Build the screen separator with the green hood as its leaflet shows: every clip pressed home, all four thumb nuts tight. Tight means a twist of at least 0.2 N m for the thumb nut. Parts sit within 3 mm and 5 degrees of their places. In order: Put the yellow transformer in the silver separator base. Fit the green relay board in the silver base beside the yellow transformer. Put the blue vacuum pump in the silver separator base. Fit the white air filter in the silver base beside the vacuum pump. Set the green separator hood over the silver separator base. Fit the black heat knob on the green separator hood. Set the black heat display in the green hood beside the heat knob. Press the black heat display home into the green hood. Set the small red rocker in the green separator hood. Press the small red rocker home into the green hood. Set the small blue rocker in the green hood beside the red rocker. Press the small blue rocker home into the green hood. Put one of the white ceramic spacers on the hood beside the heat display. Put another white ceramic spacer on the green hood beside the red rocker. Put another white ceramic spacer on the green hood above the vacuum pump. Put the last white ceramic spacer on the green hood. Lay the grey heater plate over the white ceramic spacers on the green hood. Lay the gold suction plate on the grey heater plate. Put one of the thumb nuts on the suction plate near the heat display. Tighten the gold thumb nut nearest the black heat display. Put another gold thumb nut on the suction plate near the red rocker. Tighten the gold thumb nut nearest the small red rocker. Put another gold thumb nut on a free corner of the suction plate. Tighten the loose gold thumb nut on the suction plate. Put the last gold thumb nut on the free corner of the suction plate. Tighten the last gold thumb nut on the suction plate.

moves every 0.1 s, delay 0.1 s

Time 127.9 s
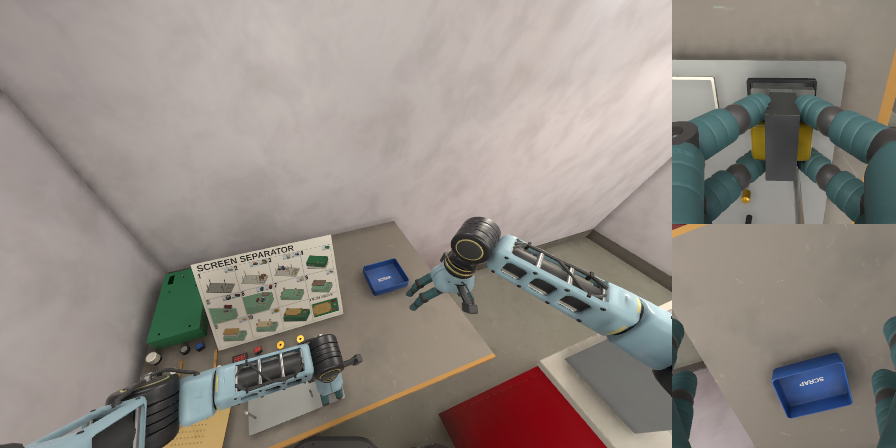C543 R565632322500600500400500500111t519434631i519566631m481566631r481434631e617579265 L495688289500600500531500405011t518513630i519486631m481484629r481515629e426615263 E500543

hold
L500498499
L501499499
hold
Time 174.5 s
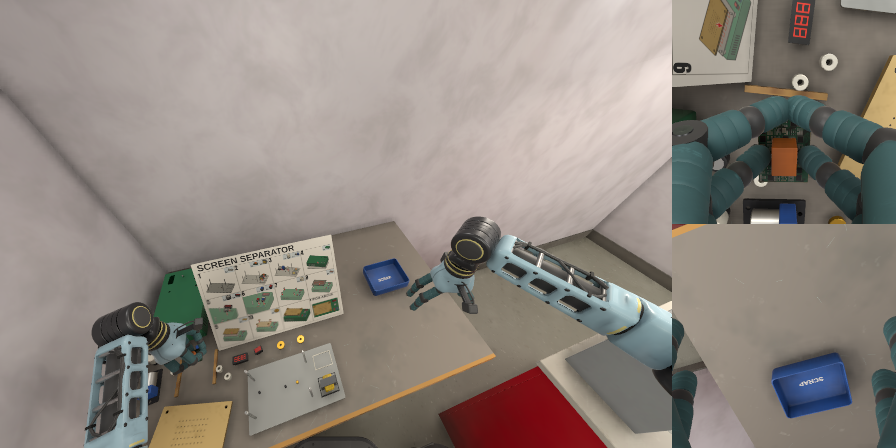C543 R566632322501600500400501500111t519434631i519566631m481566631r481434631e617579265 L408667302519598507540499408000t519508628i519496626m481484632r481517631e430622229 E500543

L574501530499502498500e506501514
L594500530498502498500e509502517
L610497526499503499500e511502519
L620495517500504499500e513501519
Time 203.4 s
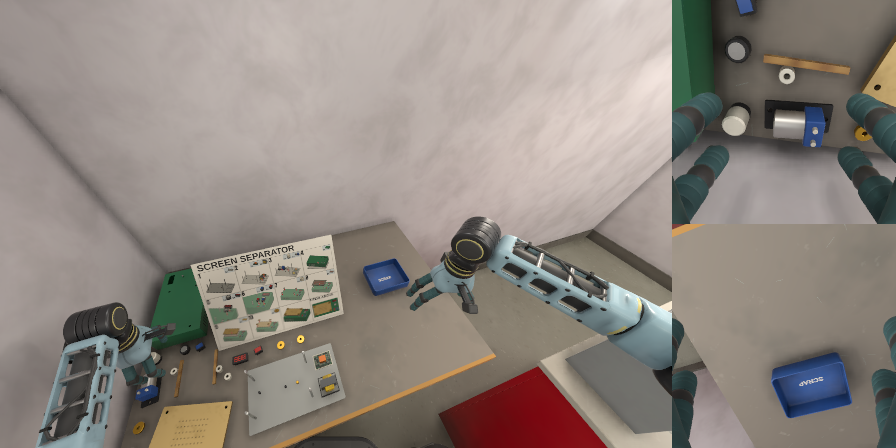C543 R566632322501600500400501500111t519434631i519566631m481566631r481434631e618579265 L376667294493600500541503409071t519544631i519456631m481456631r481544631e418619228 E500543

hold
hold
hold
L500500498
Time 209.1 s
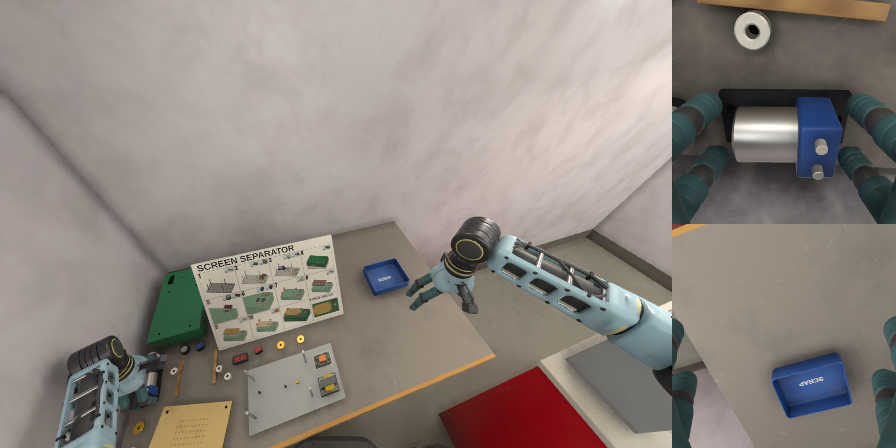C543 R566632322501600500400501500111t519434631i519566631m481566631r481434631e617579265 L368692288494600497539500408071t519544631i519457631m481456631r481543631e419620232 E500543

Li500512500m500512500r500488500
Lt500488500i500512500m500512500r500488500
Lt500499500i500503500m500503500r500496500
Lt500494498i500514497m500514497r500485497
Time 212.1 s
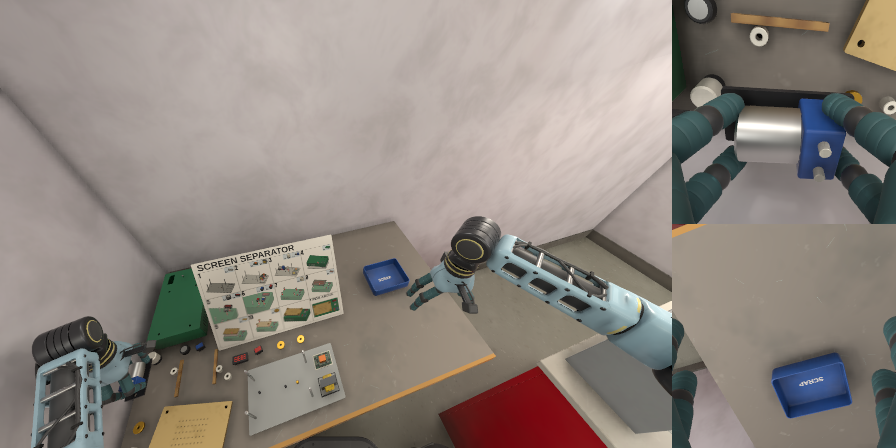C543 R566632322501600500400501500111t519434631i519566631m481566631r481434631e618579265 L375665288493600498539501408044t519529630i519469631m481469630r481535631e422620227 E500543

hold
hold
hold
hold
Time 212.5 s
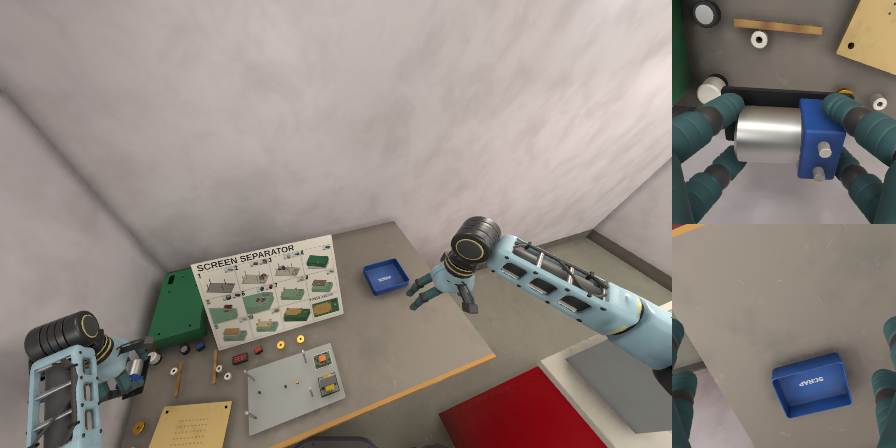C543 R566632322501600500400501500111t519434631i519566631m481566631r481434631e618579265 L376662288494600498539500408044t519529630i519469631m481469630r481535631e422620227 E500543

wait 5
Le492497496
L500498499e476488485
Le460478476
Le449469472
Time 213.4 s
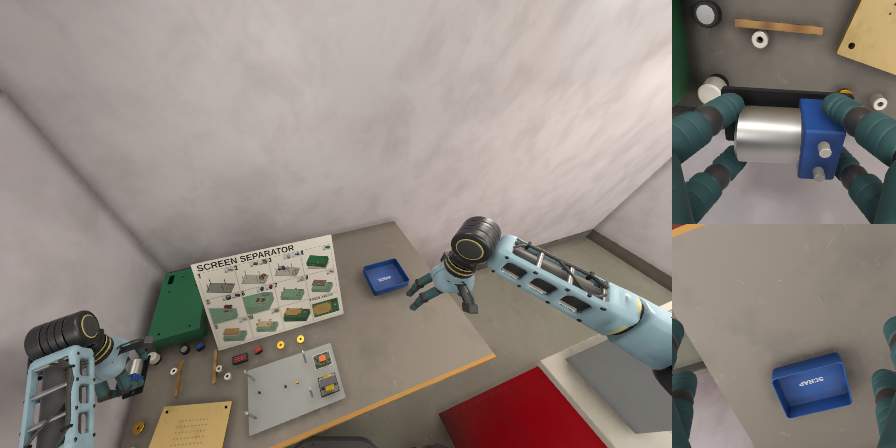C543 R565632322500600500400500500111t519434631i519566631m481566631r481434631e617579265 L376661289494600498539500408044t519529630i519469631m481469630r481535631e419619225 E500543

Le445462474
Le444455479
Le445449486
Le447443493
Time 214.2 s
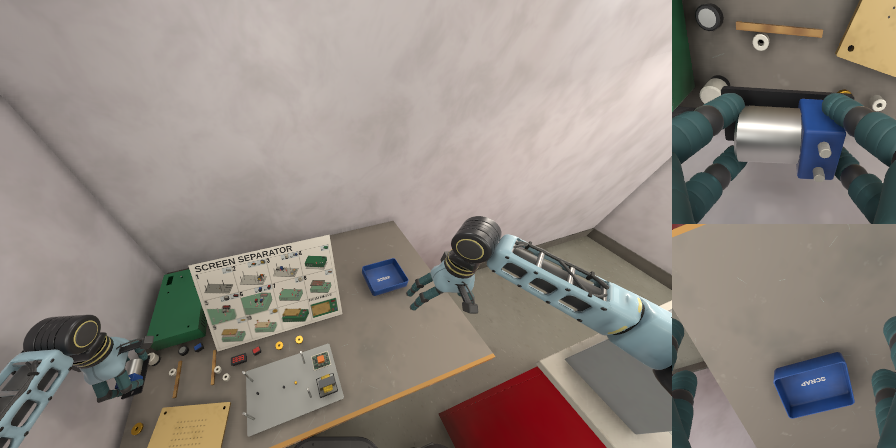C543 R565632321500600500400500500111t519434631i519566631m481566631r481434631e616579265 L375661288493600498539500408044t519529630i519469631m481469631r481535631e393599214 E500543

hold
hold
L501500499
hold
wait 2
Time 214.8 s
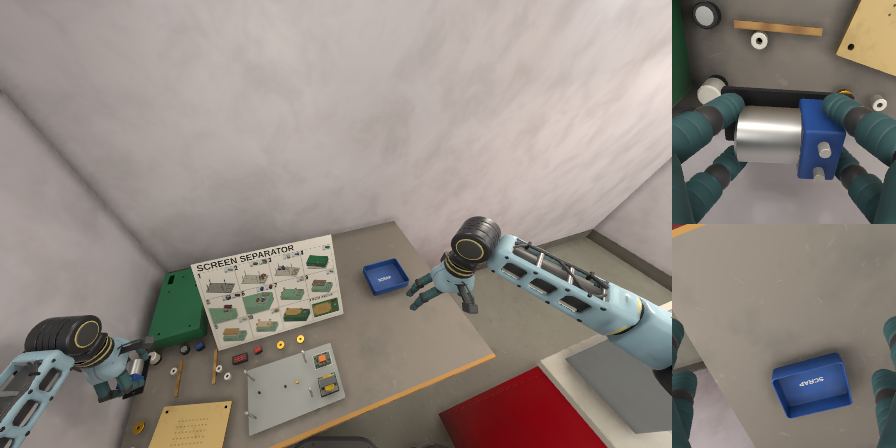C543 R565632322500600500400500500111t519434631i519566631m481566631r481434631e617579265 L376662289494600498539500408044t519529630i519469631m481469631r481535631e394599215 E500543

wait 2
Le504505501
L499499499e517518503
Le530530507
Le539537511
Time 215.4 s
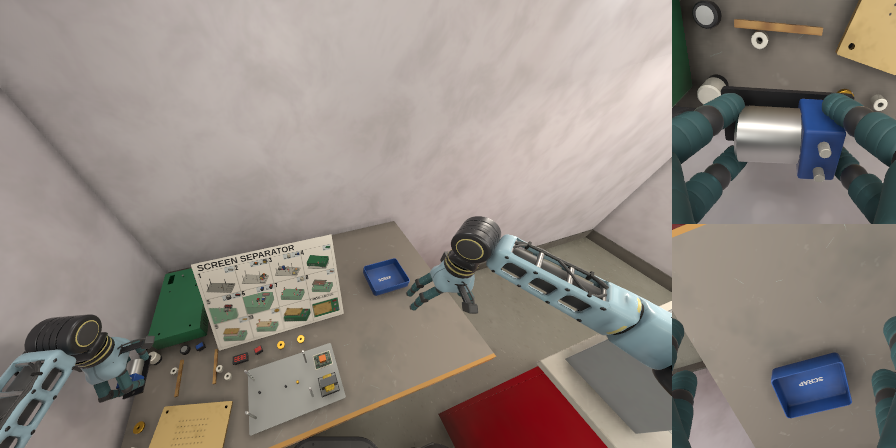C543 R566632322501600500400501500111t519434631i519566631m481566631r481434631e618579265 L376662289494600498539500408044t519529630i519469631m481469631r481535631e399604216 E500543

R501500499 Le543537516
Le544534520
Le535525518
hold
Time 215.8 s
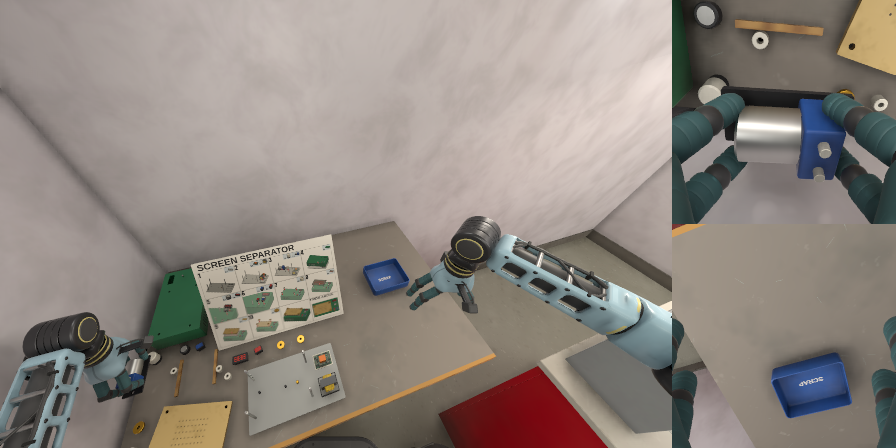C543 R565632322501600500400501500111t519434631i519566631m481566631r481434631e617579266 L376662289494600498539500408044t519529630i519470631m481469631r481535631e408613219 E500543

hold
hold
hold
L501499499
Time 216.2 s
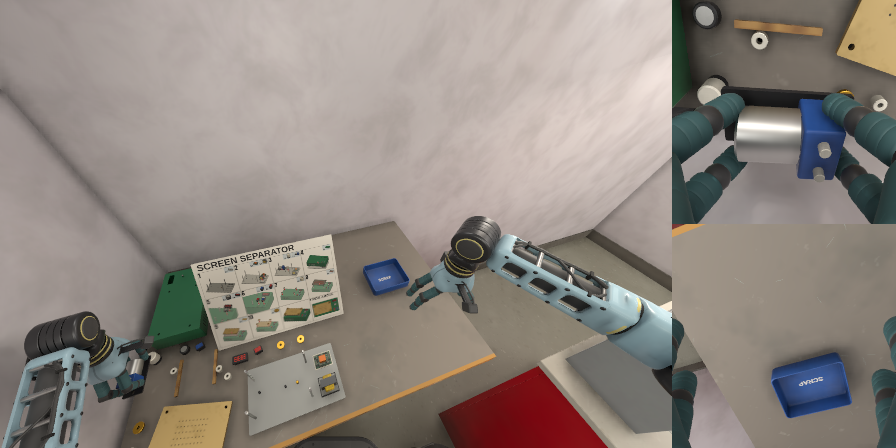C543 R565632322501600500400501500111t519434631i519566631m481566631r481434631e618579266 L376662289494600498539500408044t519529630i519470631m481469631r481535631e414616222 E500543

hold
L502499500500499500500
L505499501500497500500
L511499504500494500500e500500502
L519500508500489500500e499500502
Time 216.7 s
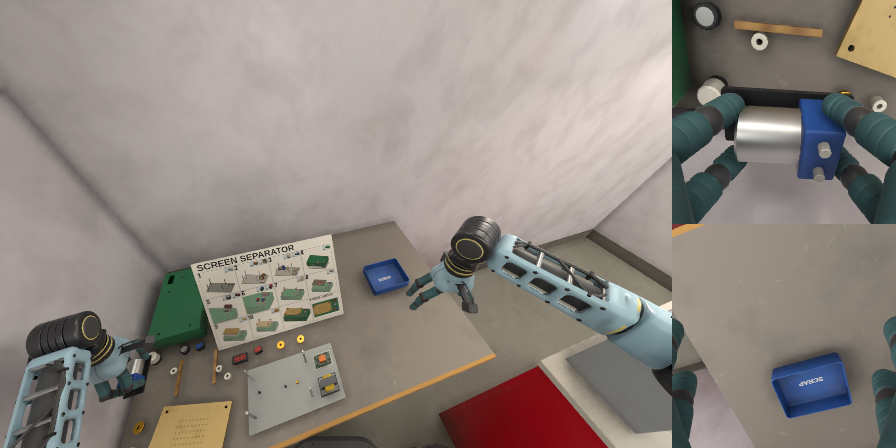C543 R565632322501600500400501500111t519434631i519566631m481566631r481434631e617579265 L377662289494600497540500408044t519529630i519470631m481469631r481535631e414616222 E500543

L528500512500484500500e499500503
L538501515500479500500e499501505
L547501517501474500500e500501506
L556501516501470500500e500501506
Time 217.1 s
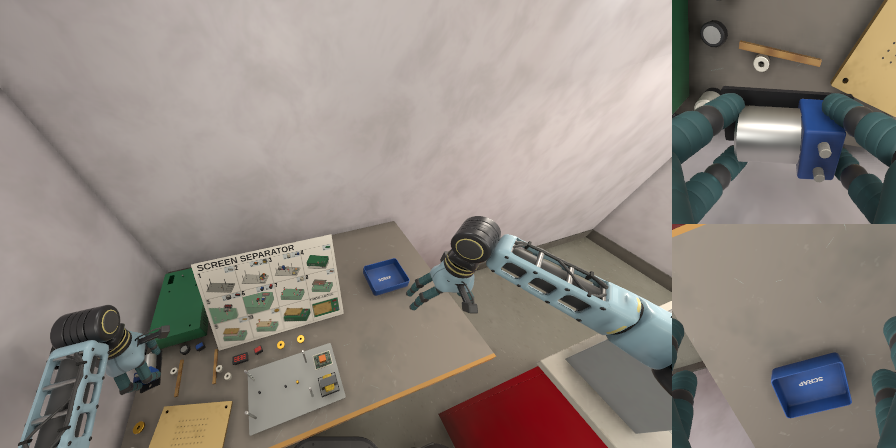C543 R565632322501600500400501500111t519434631i519566631m481566631r481434631e618579266 L386662293494600496557500418044t519529630i519470631m481469631r481535631e414616224 E500543

L563501513501466499500e501501506
L570501509501463499500e501501505
L574501504501461499500e502501505
L577500498500460499500e502501504
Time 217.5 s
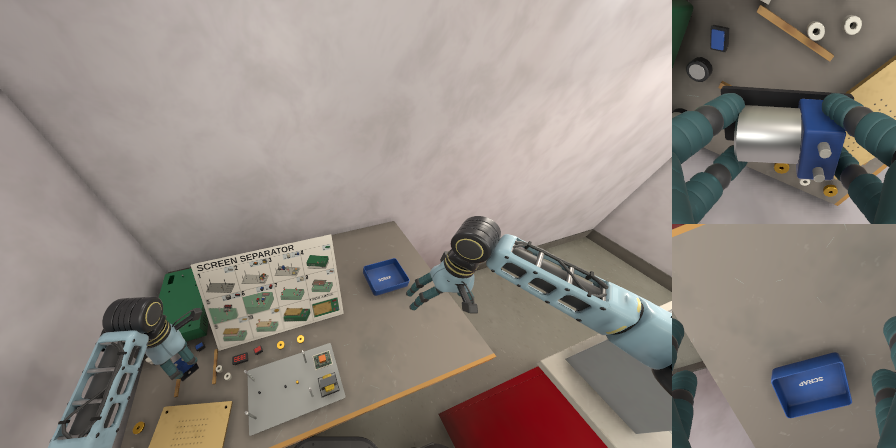C543 R565632322501600500400501500111t519434631i519566631m481566631r481434631e617579265 L404663297495600495580501440044t519529630i519470631m481469631r481535631e414617225 E500543

L577499492500459499500e503501502
L575498487501460499500e502501501
L570497482501462499500e502501499
L564496479501464499500e501501498
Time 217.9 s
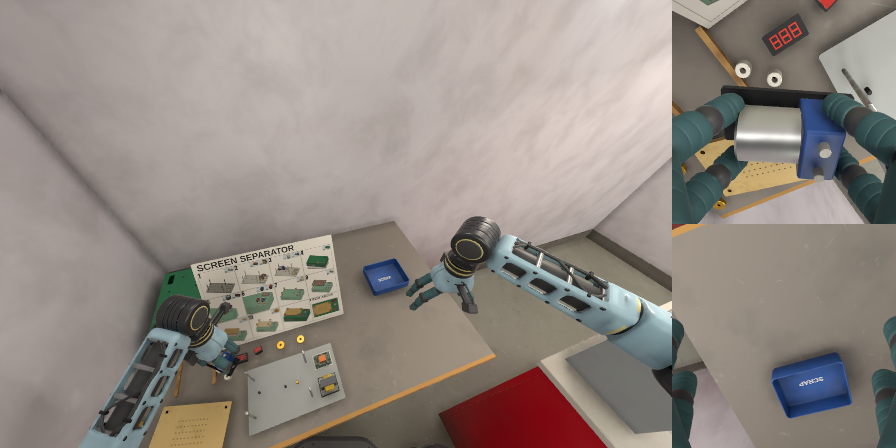C543 R565632322501600500400501500111t519434631i519566631m481566631r481434631e617579265 L431663296498600494599502486044t519529630i519469631m481469631r481534631e415617225 E500543

L556496477500467498500e501500498
L548496477500471498500e500500498
L539496479500476498500e500500498
L530496482500482499500e499500499
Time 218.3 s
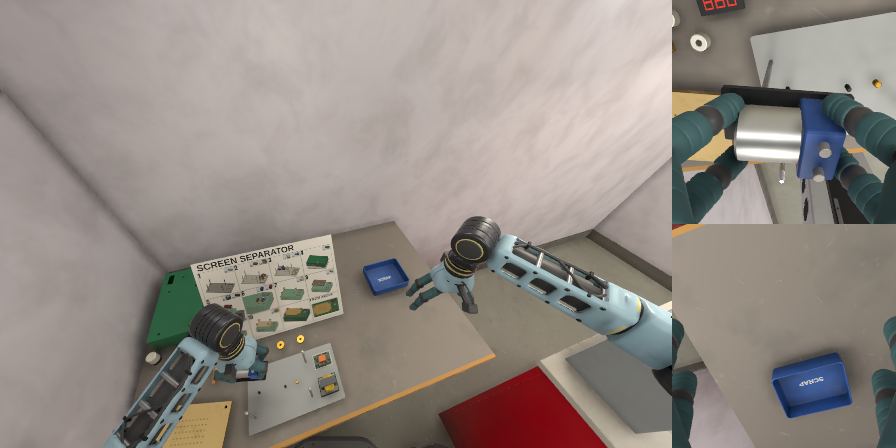C543 R565632322501600500400501500111t519434631i519566631m481566631r481434631e617579265 L448662290500600495598501519044t519529630i519469631m481469631r481534631e415617225 E500543

L520497487500488499500
L511498491500493499500
hold
hold
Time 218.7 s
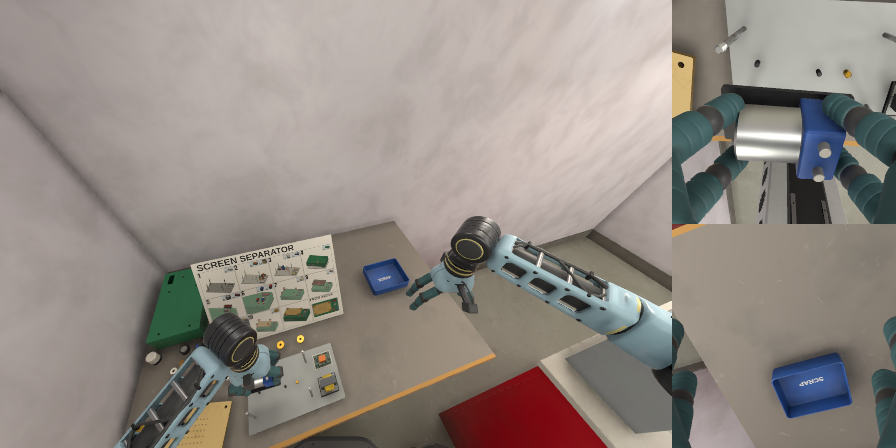C543 R565632322500600500400500500111t519434631i519566631m481566631r481434631e617579265 L456661285502600495593500535044t519529630i519469631m481470631r481534631e415617224 E500543

L500499499
hold
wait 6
L499507499
L499514499e498499500
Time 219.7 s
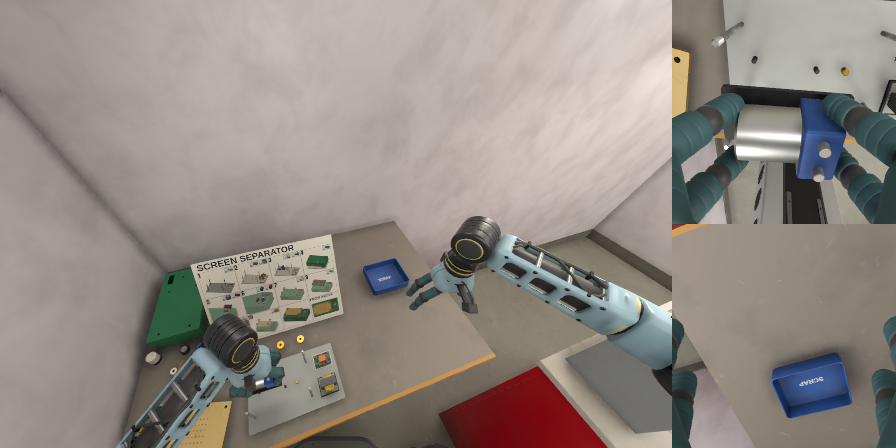C543 R565632322500600500400500500111t519434631i519566631m481566631r481434631e617579265 L456661285502600495593500536044t519529630i519469631m481470631r481534631e416617224 E500543

L499520498
L499522499
L499523498
L499523498
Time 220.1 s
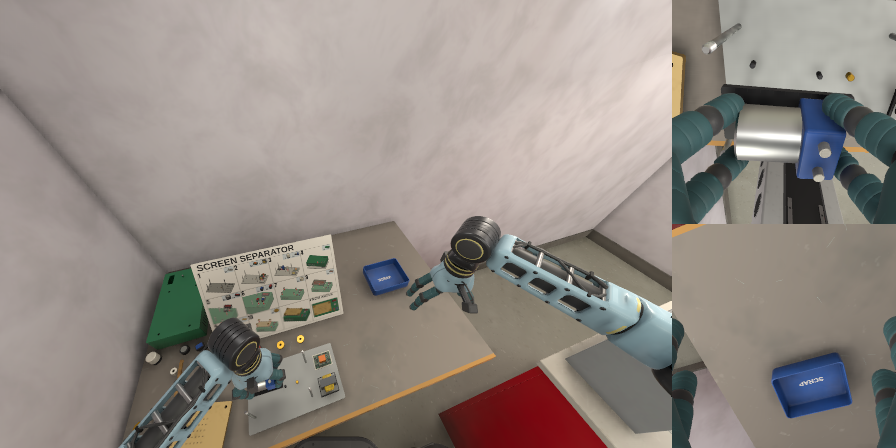C543 R565632322500600500400500500111t519434631i519566631m481566631r481434631e617579265 L456667285502600495593500536044t519529630i519469631m481470631r481534631e415617223 E500543

L500523498500500500500
L500522499
L500516500
hold
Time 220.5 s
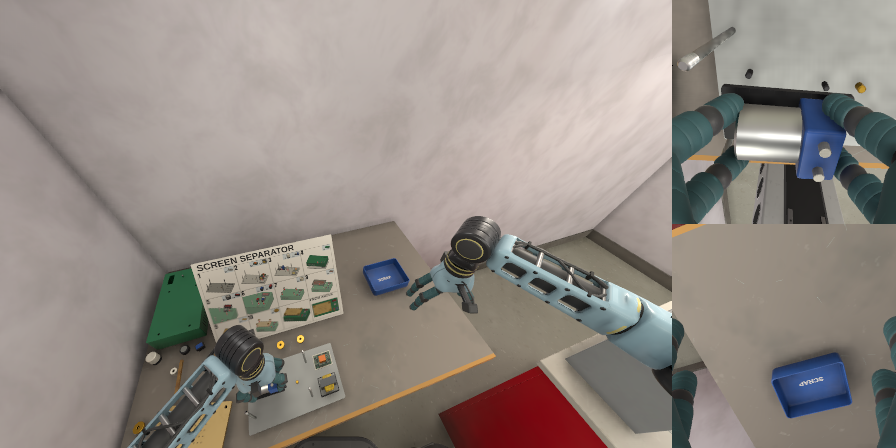C543 R565632322500600500400500500111t519434631i519566631m481566631r481434631e617579265 L456676285502600494593500536044t519530630i519469631m481470631r481534631e416618223 E500543

hold
hold
hold
hold
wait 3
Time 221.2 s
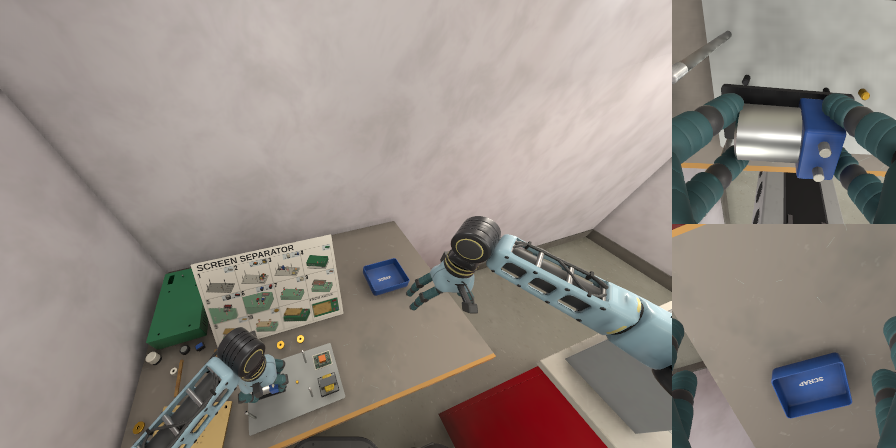C543 R565632322500600500400500500111t519434631i519566631m481566631r481434631e617579265 L456677285502600495593500536044t519529630i519469631m481470631r481534631e416618223 E500543

Li501525493m501523494r501471492
hold
L500501498
L500504498
L500506498500499500500
L500506499
L500506499
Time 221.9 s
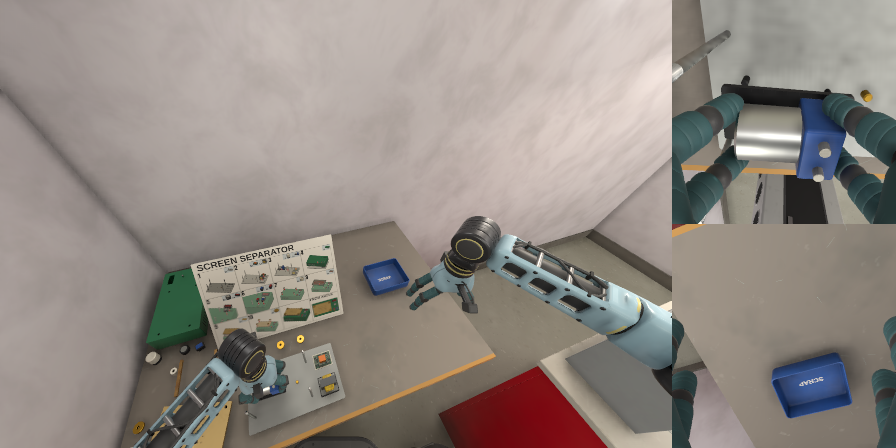C543 R565632322500600500400500500111t519434631i519566631m481566631r481434631e617579265 L456679285502600494593500537044t519529630i519469631m481470631r481534631e417618222 E500543

L500507498
L500507498
L500507498
L501507499501499500500
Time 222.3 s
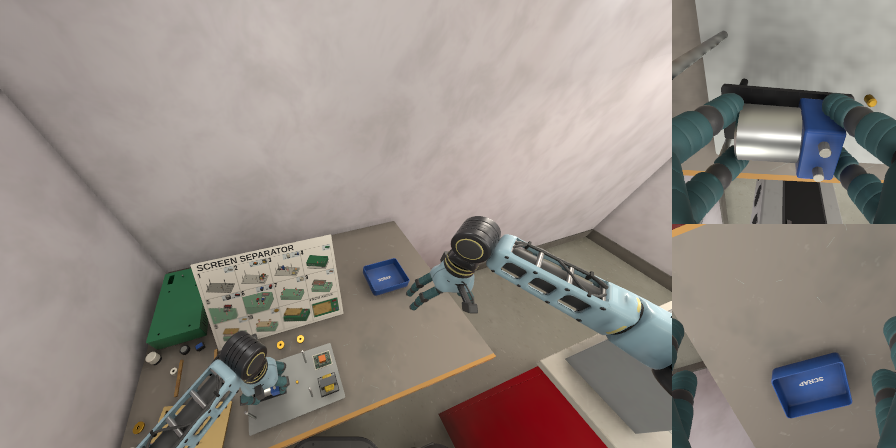C543 R565632322500600500400500500111t519434631i519566631m481566631r481434631e617579265 L456681285502600494593501537044t519529630i519469631m481470631r481534631e417618222 E500543

L501507499
L500507499e499500502
L500507499
L500507499
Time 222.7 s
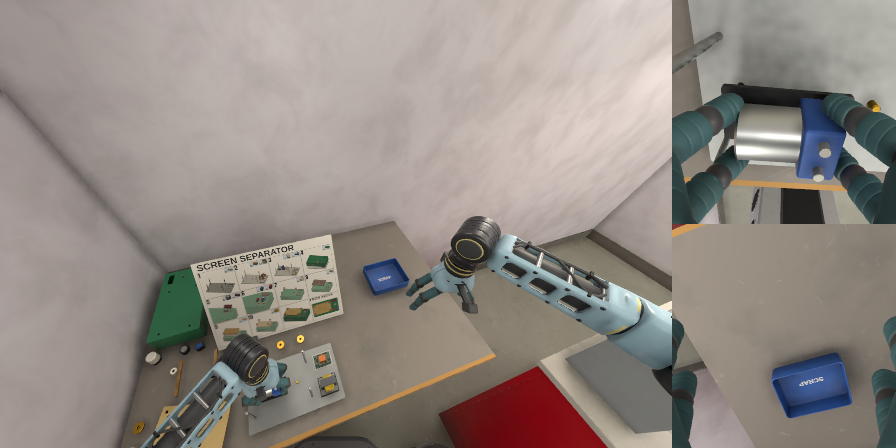C543 R565632322500600500400500500111t519434631i519566631m481566631r481434631e617579265 L457684285502600495593500538044t519530630i519469631m481470631r481534631e417618222 E500543

L500507498
L500507498500499500500
hold
L500502499
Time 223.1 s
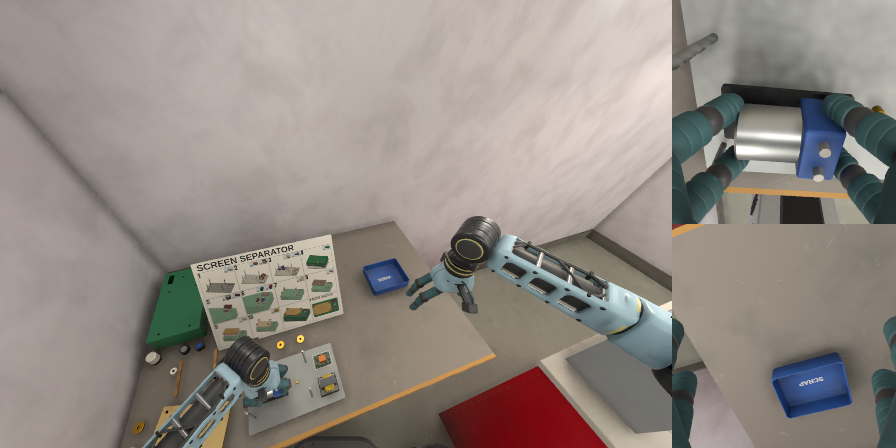C543 R565632322500600500400500500111t519434631i519566631m481566631r481434631e617579265 L457686284502600495592500538044t519530630i519469631m481470631r481534631e418618222 E500543

hold
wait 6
L499501500
L498501501
hold
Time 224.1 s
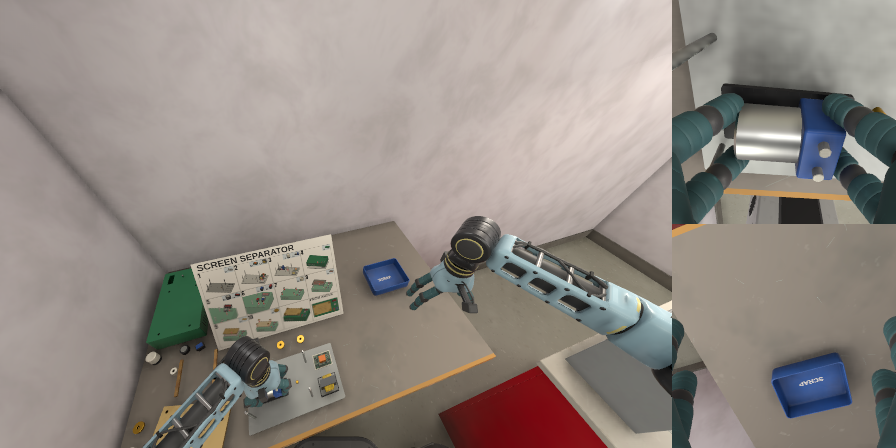C543 R565632322500600500400500500111t519434631i519566631m481566631r481434631e617579266 L457686285502600495592500538044t519529630i519469631m481470631r481534631e418618223 E500543

L498501500500500500500
L498501500
hold
hold
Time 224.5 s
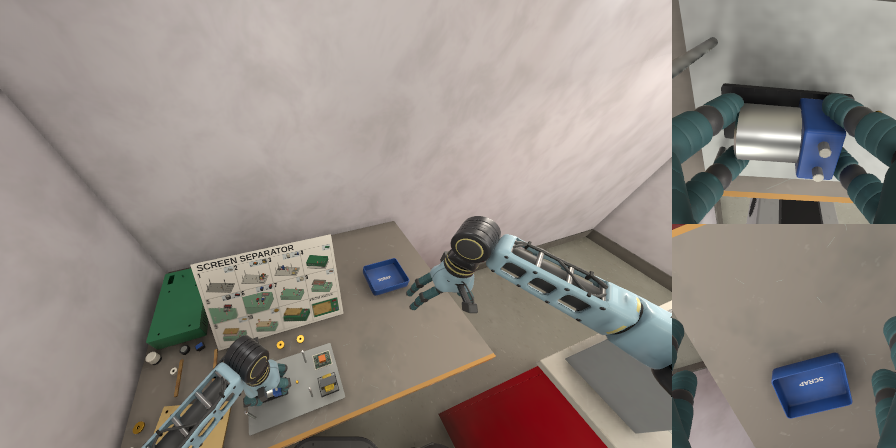C543 R565632322500600500400500500111t519434631i519566631m481566631r481434631e617579265 L456687285502600495592500538044t519530630i519469631m481470631r481534631e418618223 E500543

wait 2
L500500499
hold
L499501499
L499501499
L499502499
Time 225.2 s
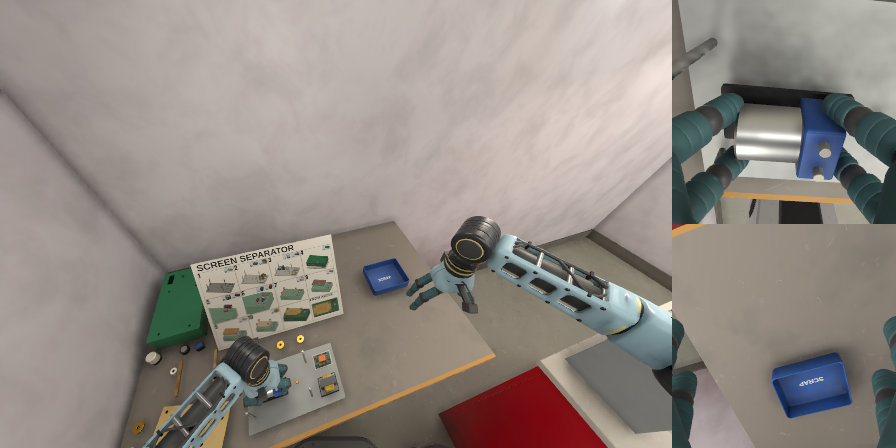C543 R565632322500600500400500500111t519434631i519566631m481566631r481434631e617579265 L456687285502600495592500538044t519530630i519469631m481470631r481534631e418618223 E500543

hold
L499502499
hold
L499502499
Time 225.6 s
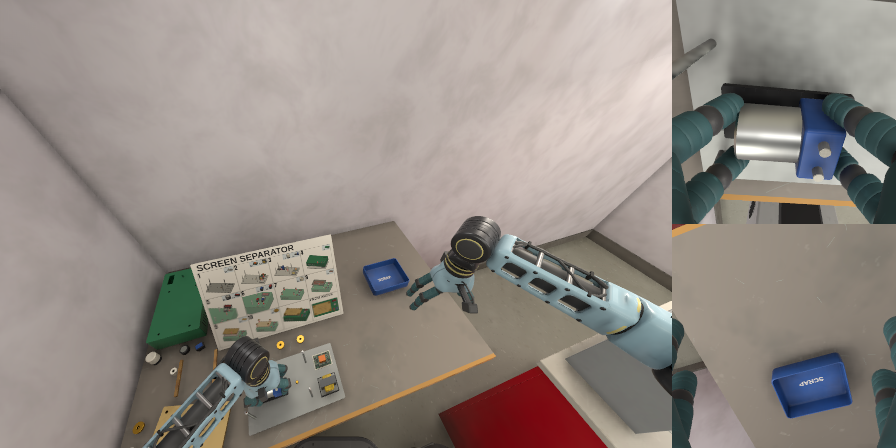C543 R565632322500600500400500500111t519434631i519566631m481566631r481434631e617579265 L456688285502600495592500538044t519530630i519469631m481470631r481534631e418618223 E500543

hold
L499502499
L499502499
L499502499
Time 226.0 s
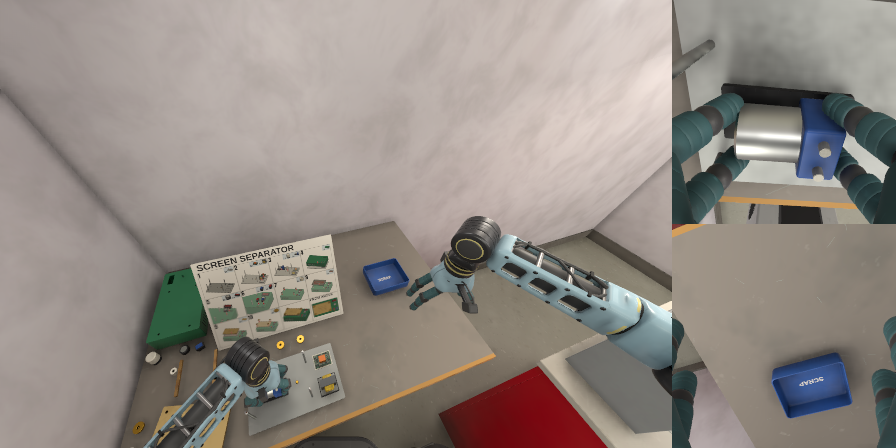C543 R565632322500600500400500500111t519434631i519566631m481566631r481434631e617579265 L456689285502600495592500539044t519530630i519469631m481470631r481534631e418618223 E500543

Lt499486496i501525492m501523493r501471491
L499502499i501525492m501523493r501471491
L499502499i501525493m501523494r501471492
L499502499i501525493m501523494r501471492
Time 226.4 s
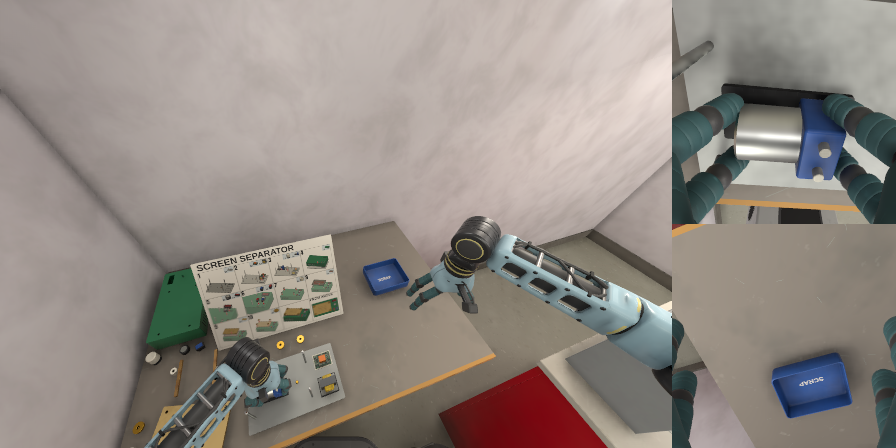C543 R565632322500600500400500500111t519434631i519566631m481566631r481434631e617579265 L456689285502600495592500539044t519530630i519469631m481470631r481534631e418618223 E500543

L499502499i501525493m501523494r501472492
L499503499i501525493m501523494r501472492
Li501525493m501523494r501472492
L499499499i501525493m501523494r501472492
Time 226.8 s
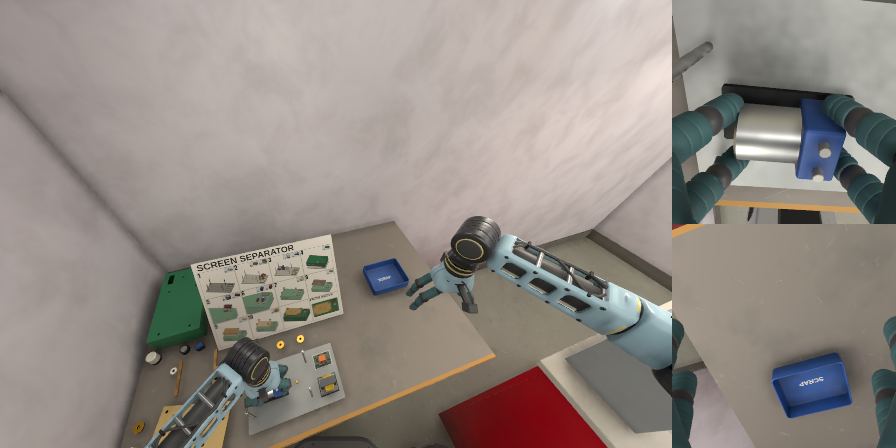C543 R565632322500600500400500500111t519434631i519566631m481566631r481434631e617579266 L456690285502600495592500539044t519530630i519469631m481470631r481534631e418618223 E500543

Li501525493m501523494r501472492
Li501525493m501523494r501472492
Li501525493m501523494r501472492
Li501525493m501523494r501472492
Li501525493m501523494r501472492
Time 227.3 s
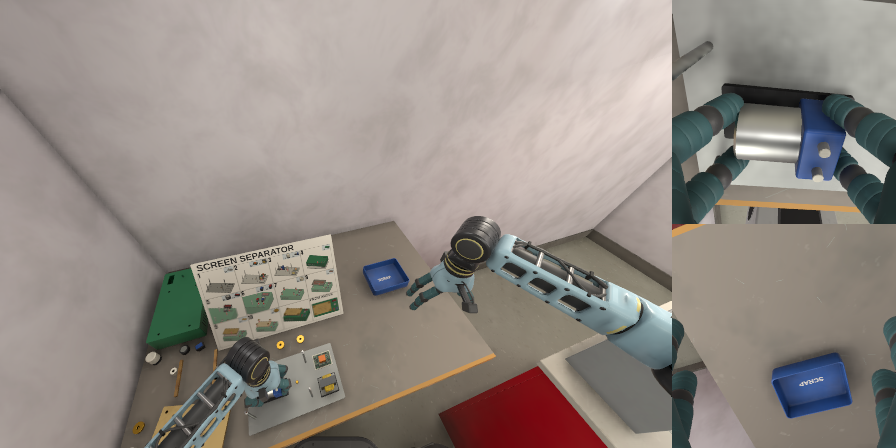C543 R565632322500600500400500500111t519434631i519566631m481566631r481434631e617579265 L456689285502600495592500539044t519530630i519469631m481470631r481534631e418618223 E500543

Li501525493m501523494r501472492
Li501525493m501523494r501472492
Li501525493m501523494r501472492
Li501525493m501523494r501472492
Li501525493m501523494r501472492
L500500499i501525493m501523494r501472492
L500503499i501525493m501523494r501472492
L500505499i501525493m501523494r501472492
L500507499i501526492m501523494r501472492
hold
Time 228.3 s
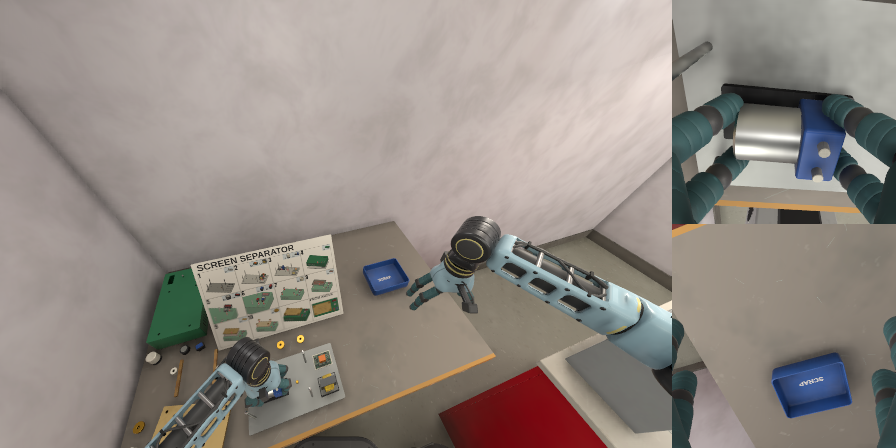C543 R565632322500600500400500500111t519434631i519566631m481566631r481434631e617579266 L456690286502600495592500539044t519529630i519469631m481470631r481533631e419619224 E500543

L499506499
L499505499t500487497m500525492r500472492
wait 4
L499506499
hold
hold
L499505499
hold
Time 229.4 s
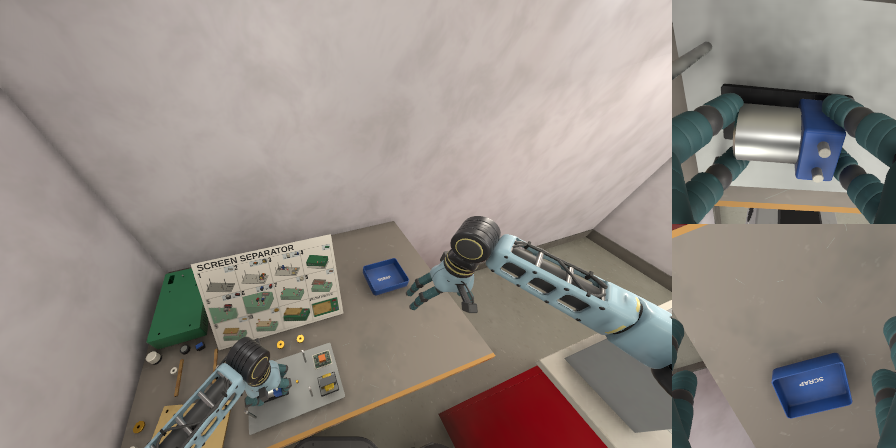C543 R565632322500600500400500500111t519434631i519566631m481566631r481434631e617579266 L456690286502600495592500539044t519529630i519469631m481470630r481534631e419619224 E500543

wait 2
L499501499t500491498i500517496m500516496r500481496
Lt500498500i500504500m500504500r500495500
Lt500502500i500498500m500498500r500501500
Lt500504500i500496500m500497500r500503500
Lt500508500i500493500m500493500r500506500
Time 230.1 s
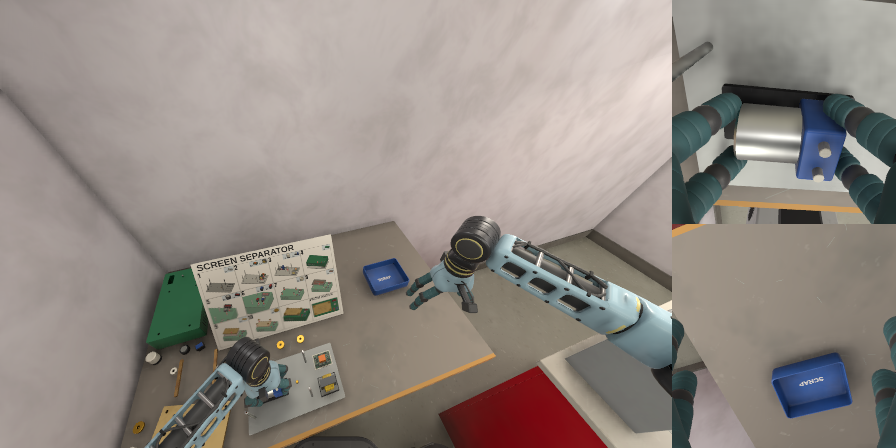C543 R565632322500600500400500500111t519434631i519566631m481566631r481434631e617579266 L456690285502600495592500539048t519531630i519467631m481467630r481536631e419619223 E500543

Lt500513501i500490500m500488500r500510500
Lt499514501i500492500m500488500r500508500
Lt499512500m500494500r500503500
Lt500502500r500499500
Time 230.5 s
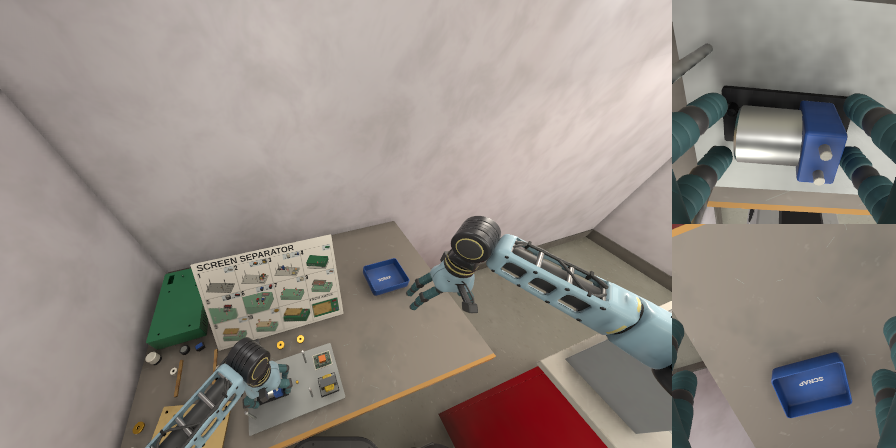C543 R565632322500600500400500500111t519434631i519566631m481566631r481434631e617579265 L456690285502600495592500538071t518546631i519458631m481456631r481544631e419619223 E500543

Lt500497500
hold
hold
L500500499
L500498499
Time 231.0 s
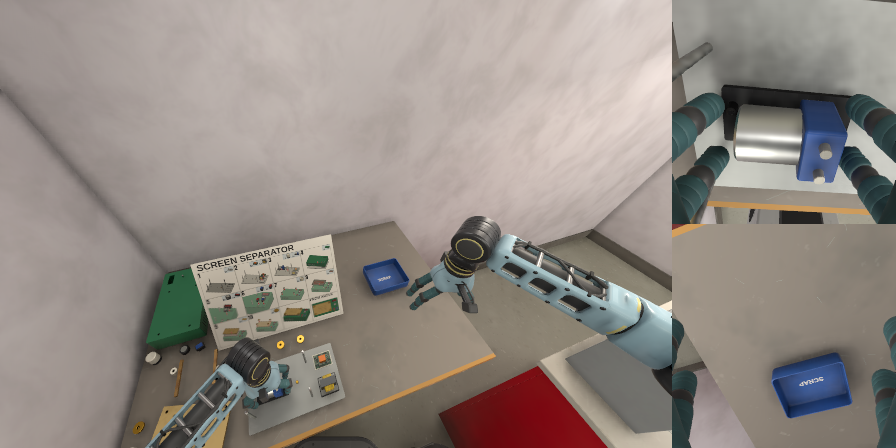C543 R565632322500600500400500500111t519434631i519566631m481566631r481434631e617579265 L456690285502600495592500538069t518543631i519458631m481456631r481543631e419619223 E500543

L500490498
L500480498
L499473498
L499470499
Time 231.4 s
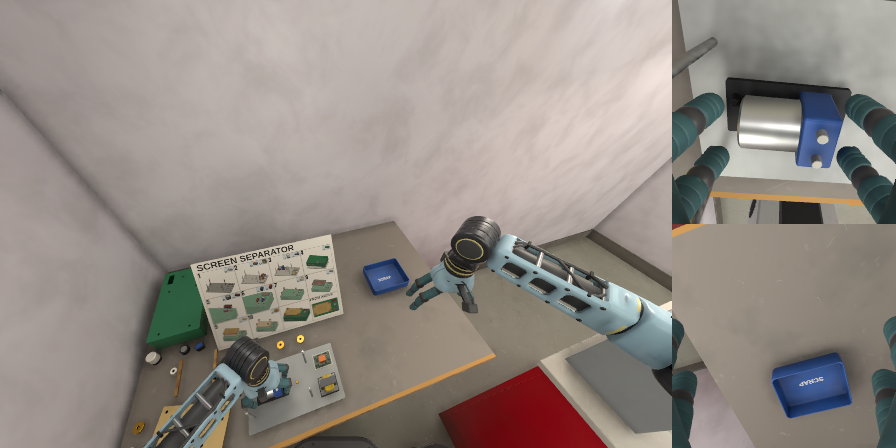C543 R565632322500600500400500500111t519434631i519566631m481566631r481434631e617579266 L456685285502600495592500538069t518543631i519458631m481456631r481543631e418618222 E500543

L500469499
L500469499
L500469499
L499469499e495499503
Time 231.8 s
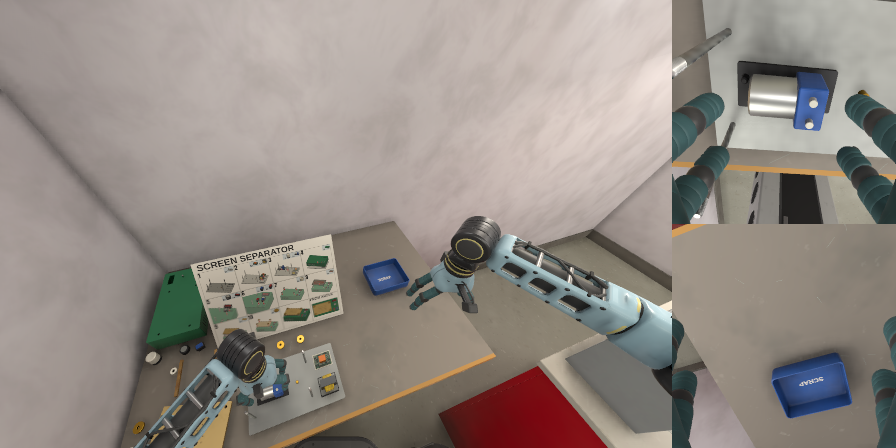C543 R565632322500600500400500500111t519434631i519566631m481566631r481434631e617579266 L456676285502600495592500538069t518543631i519458631m481456631r481543631e417618222 E500543

L499469499
L499471500
L499479500
hold
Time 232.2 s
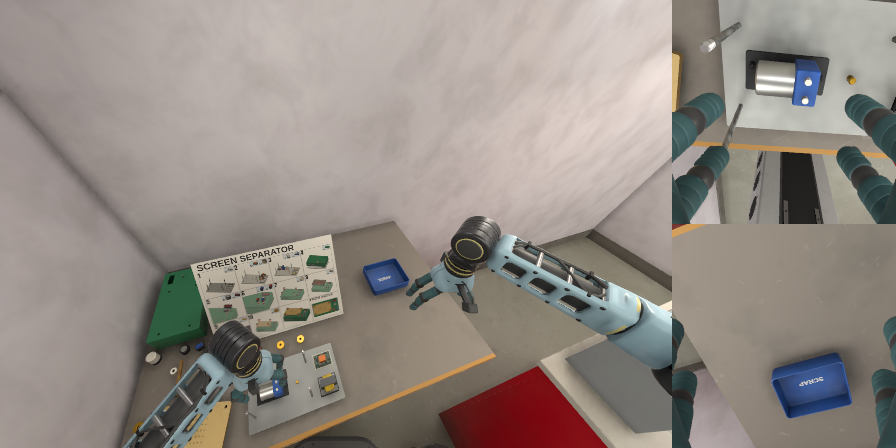C543 R565632322500600500400500500111t519434631i519566631m481566631r481434631e617579266 L456666285502600495592500538069t518543631i519458631m481456631r481543631e416617222 E500543

hold
hold
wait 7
L499499499500501500500
L496500501501504500500
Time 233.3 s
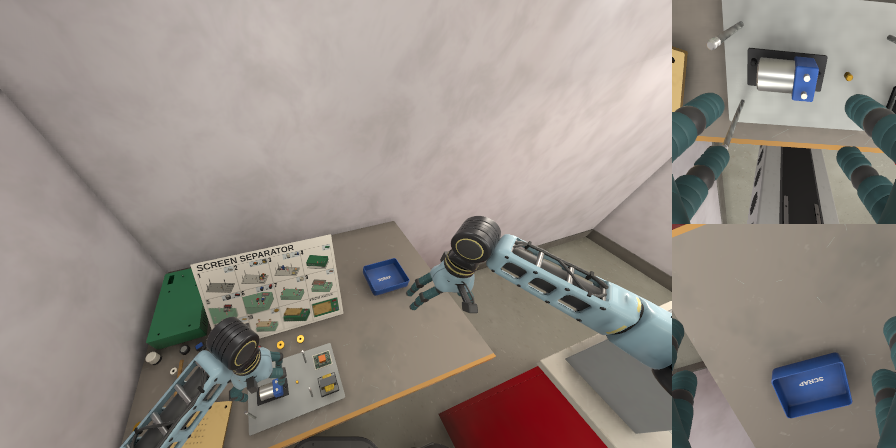C543 R565632322500600500400500500111t519434631i519566631m481566631r481434631e617579266 L456665285502600495592500538069t518543631i519458631m481456631r481543631e416617223 E500543

L492501504501508500500e499499501
L488502507501513501500e500500501
L483503510502518501500e500500501
L478503512502523501500e499500501
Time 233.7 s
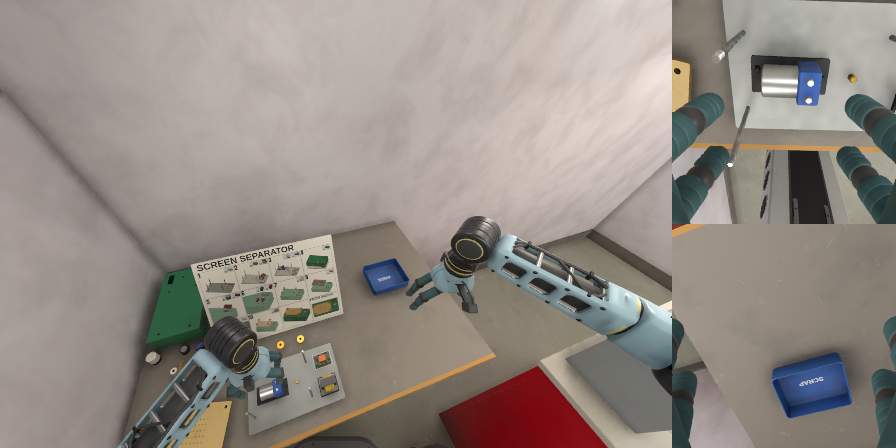C543 R565632322500600500400500500111t519434631i519566631m481566631r481434631e617579266 L454665286501600495595500531069t518543631i519458631m481456631r481543631e416617223 E500543

L473504515502528502500e498500501
L468505516502533502500e498500501
L463505518502538503500e498499502
L458504518502542503500e497499501
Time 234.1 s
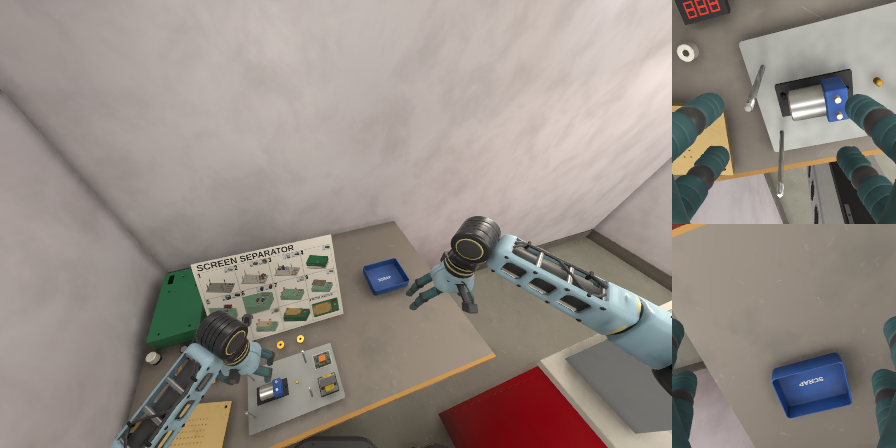C543 R565632322500600500400500500111t519434631i519566631m481566631r481434631e617579265 L445666292499600498600501497069t518543631i519458631m481456630r481543631e415617224 E500543

L454503518502545504500e497499501
L450503517501548505500e497499501
L447502516500550506500e497499501
L445501514499551506500e497499502
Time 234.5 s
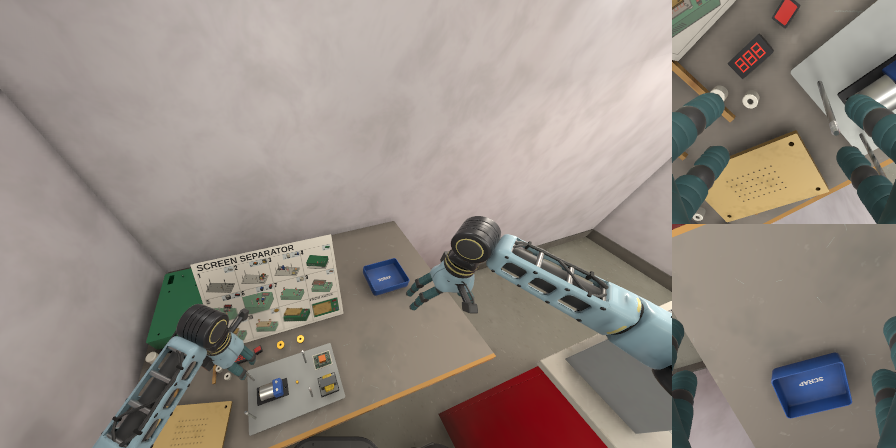C543 R565632322500600500400500500111t519434631i519566631m481566631r481434631e617579265 L430668298494600501586505449069t518543631i519458631m481456630r481543631e414617224 E500543

L443500512498552506500e497499502
L442500509497552507500e497499501
L442499506496552507500e498499501
L443498503495551507500e498499501
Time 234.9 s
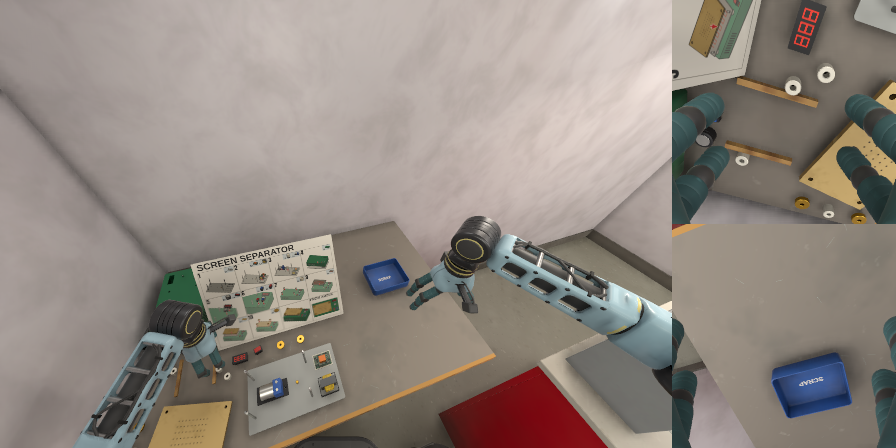C543 R565632322500600500400500500111t519434631i519566631m481566631r481434631e617579265 L411668303489599503543508410069t518543631i519458631m481456630r481543631e413616224 E500543

L445497500495550507500e498499501
L447497498495547507500e497499500
L450497496494544507500e497499500
L454497494494541507500e497499501
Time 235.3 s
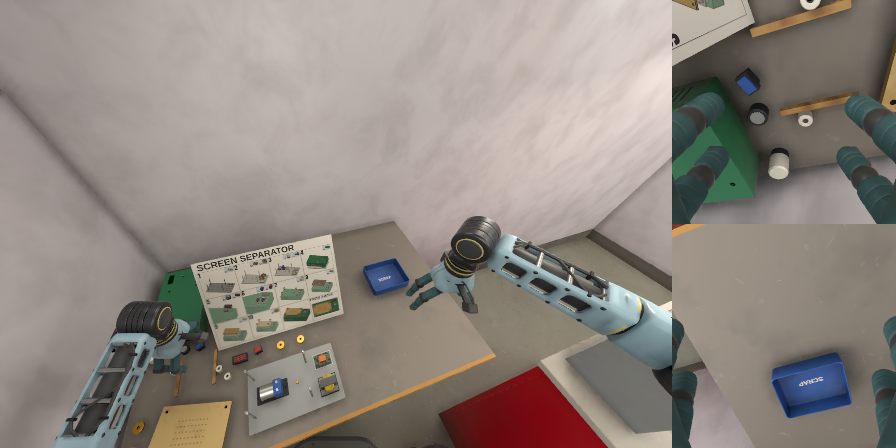C543 R565632322500600500400500500111t519434631i519566631m481566631r481434631e617579265 L395667303485599505496504400069t518543631i519458631m481456630r481543631e412616224 E500543

L459496493494537506500e498499501
L464497493494533505500e499499501
L470497493495528505500e499499501
L475497493496523504500e499499500
